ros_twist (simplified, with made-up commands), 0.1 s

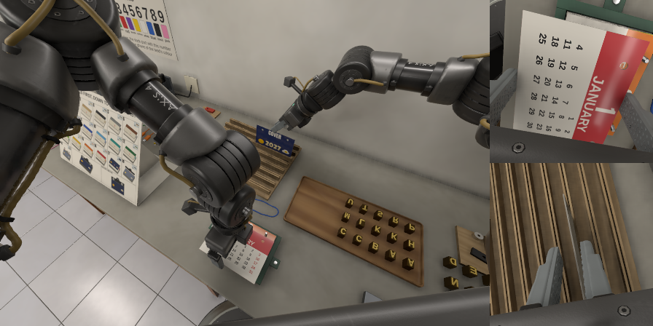R 651 -176 141, 36 45 -82, 77 -64 -1, 20. L 302 2 86, 0 0 -100, 81 -59 0, 104. Base. Head -6 50. Camera 126 -8 585, 64 -7 -76, -11 -99 0

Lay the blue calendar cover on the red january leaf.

right_twist: {linear: {x: 0.002, y: 0.002, z: -0.114}, angular: {x: 0.01, y: 0.03, z: 0.00}}
right_gripper: {position: 0.020}
left_twist: {linear: {x: 0.071, y: -0.042, z: -0.029}, angular: {x: 0.00, y: 0.00, z: 0.00}}
left_gripper: {position: 0.098}
cmd_vel: {linear: {x: 0.000, y: 0.000}, angular: {z: 0.00}}
head: {pan: 0.00, tilt: 0.00}
